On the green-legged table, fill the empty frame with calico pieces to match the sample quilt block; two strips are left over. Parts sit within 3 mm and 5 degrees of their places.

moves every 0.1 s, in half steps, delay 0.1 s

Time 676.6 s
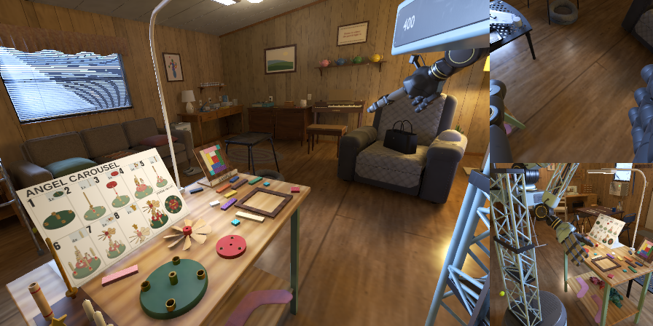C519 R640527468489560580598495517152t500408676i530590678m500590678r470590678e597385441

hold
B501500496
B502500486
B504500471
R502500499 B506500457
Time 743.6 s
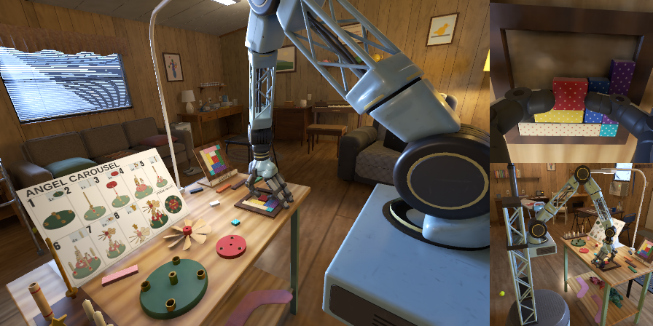C519 R513614459503600498583497444031t500470658i530606670m500525660r470614666e522447400

hold
hold
hold
Rt500502499i500499500m500496498
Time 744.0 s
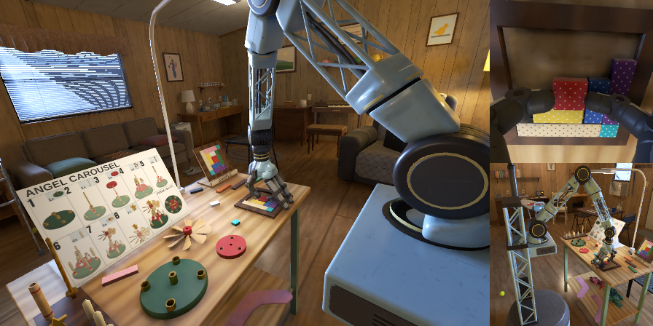C519 R513615459503600498583497444031t500470658i530606670m500525660r470614666e522447401

R501498498t500501500m500499500
R501496498t500499500i500501500m500501500
R500492500502498501500i500501500
R497480501504490502500t500498500m500502500
R494466500506482502500t500496500i500508494m500506500r500505496e525472482
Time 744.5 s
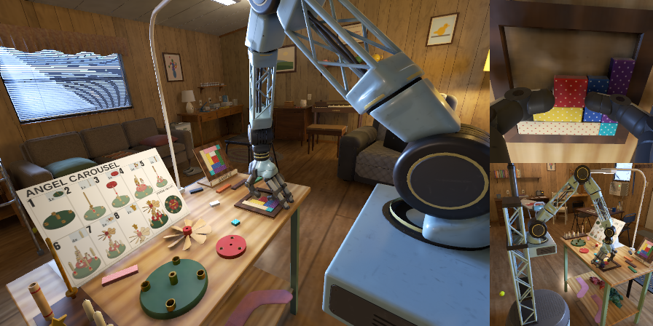C519 R513614459502600499584497445032t500469658i530607670m500525661r470614666e522446400

R490452498509470504500t500497500i500513491r500508494
R485446500512460507500t500499500i500514490r500508494
R481448499514456508500i500510492r500506495
R478452500515454506500i500506495
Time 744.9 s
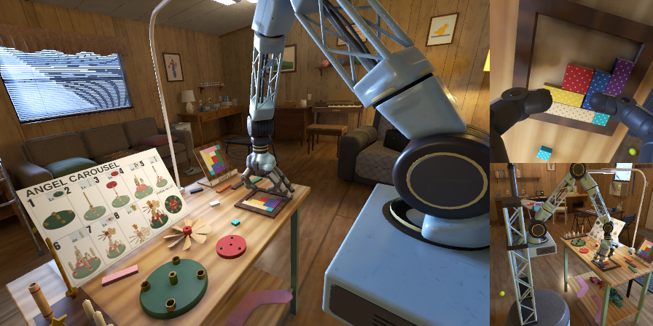C519 R510604459498600506594504467040t500467658i530620661m500531661r470621660e529439395

R475458498516454504500
R473464497516454504500r500501499
R470472499514454504500
R468478500514454502500
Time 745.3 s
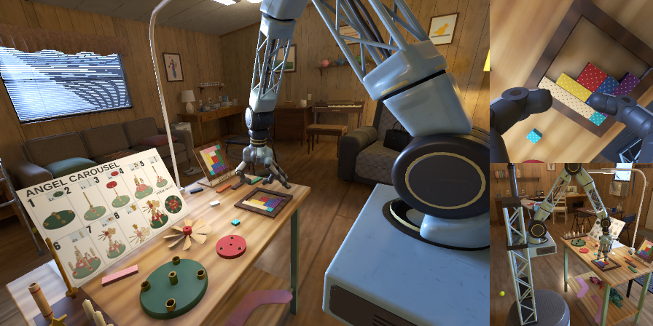C519 R505596459491598515600509500040t500467658i530624657m500531661r470624658e537432390

R462486497517454501500
R458492498517454501500
R455498499515454500500
R452506500515454500500
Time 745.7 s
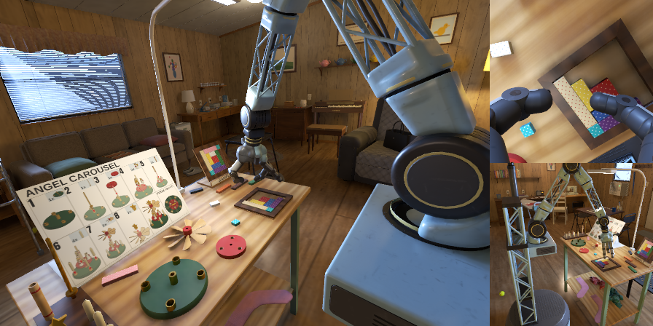C519 R497593459485596522594507534040t500467658i530624657m500531661r470624657e540430388

R450512496518454499500
R449516498518454499500
R446520499517454496500
R447524502517454496500
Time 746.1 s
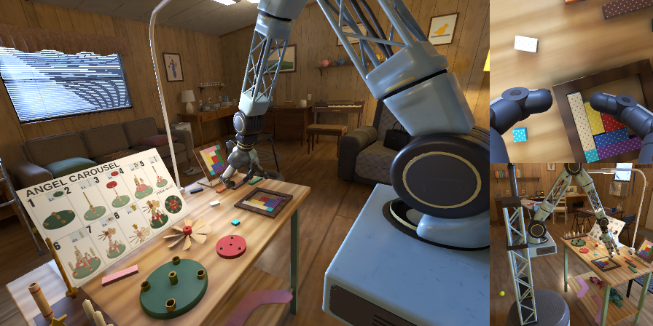C519 R486595458478594527577499564040t500467658i530624657m500531661r470624657e539432391

R449524503516454494500
R455520505513454490500
R458516507508454486500
R464516504505456483500
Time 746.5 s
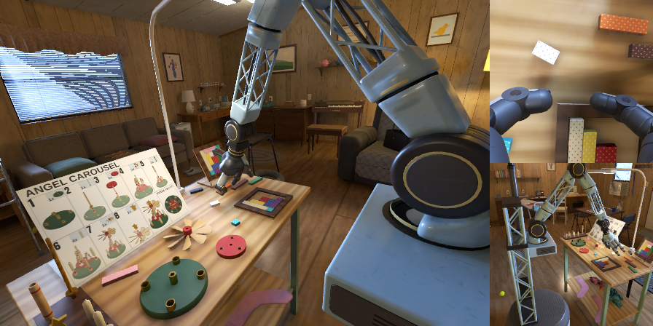C519 R476600459475592529551488585040t500467658i530624657m500531661r470624657e533436395

R470514505501456481500
R471512501500456480500e500522532
R473512502498456480500
R474512500498456480500
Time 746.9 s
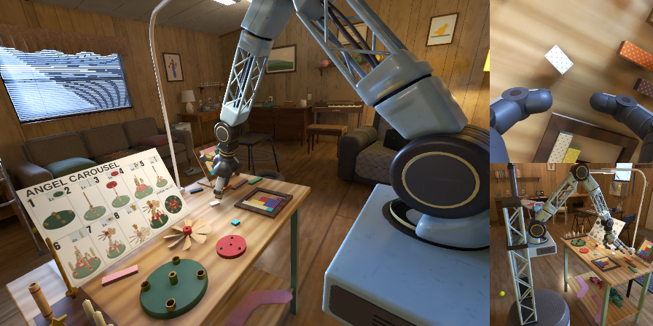C519 R469603460480595522519482596040t500467658i530624657m500531661r470624657e531441400

R474512500497454481500
R474512500494454482500
R476514501492456482500
R474514500492456482500
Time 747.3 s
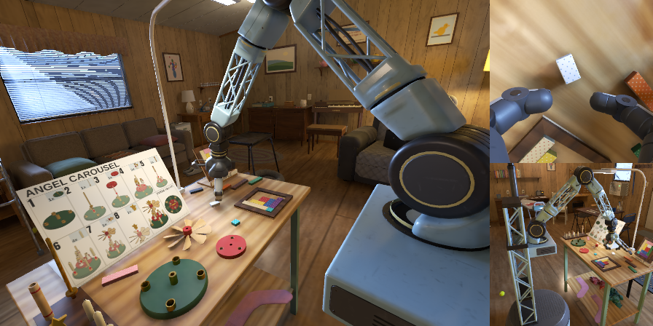C519 R464606460487598514484484598040t500467658i530624657m500531661r470624657e531446407

R475514498494458484500
R477514499493460486500
R483516499493468491500
R487516499494476493500e499528530
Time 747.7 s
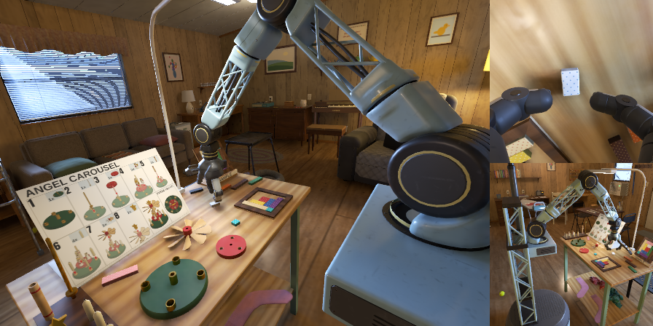C519 R459609459496600506455493589040t500467658i530624657m500531661r470624657e529453415

R494510500497488497500e499516517
Re500506506
hold
hold
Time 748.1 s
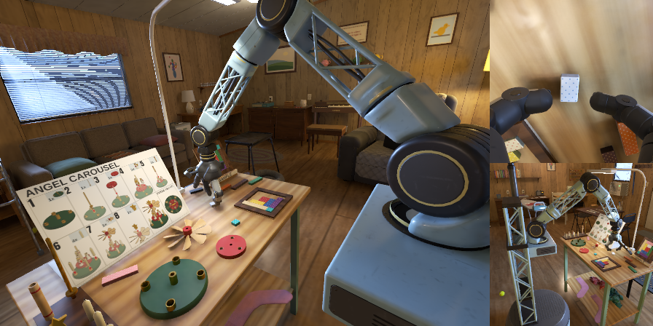C519 R458611459498600504448496585040t500467658i530624657m500531661r470624657e529457419

R503512503t500502500m500498500
R505524504t500506500m500494500
R507530505
R505526504m500494500
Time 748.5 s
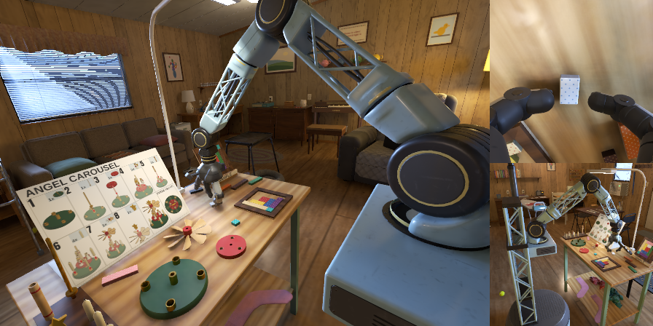C519 R459614460498600504448496585034t500470658i530624657m500527661r470624657e528458420

R501518503t500503500m500494500
R500510500m500494500
R500506500t500503500m500494500
R502504501t500504500m500494500
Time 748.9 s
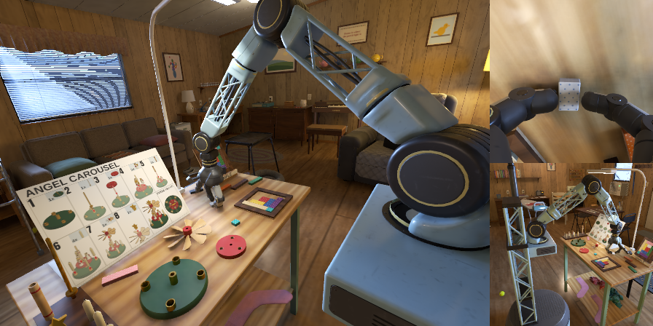C519 R459617460498600504448495585023t500474658i530624657m500520661r470624657e527461421

Rt500504500m500494500
Rt500504499m500494499
Rt500501499m500497498
Rt500501498i500497503m500496497r500495504
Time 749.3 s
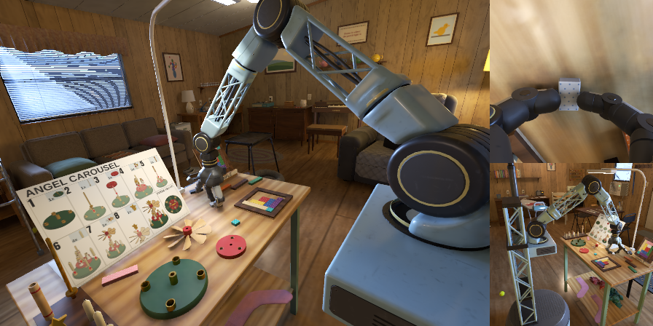C519 R459617460498600504448495585017t500476659i530624657m500516661r470624657e527461421

Ri500494505r500493506
R501498498i500493506r500492506
R504476500500498500500t500502499i500493506r500492506
R512450498500494500500t500503499i500493505m500496498r500492506
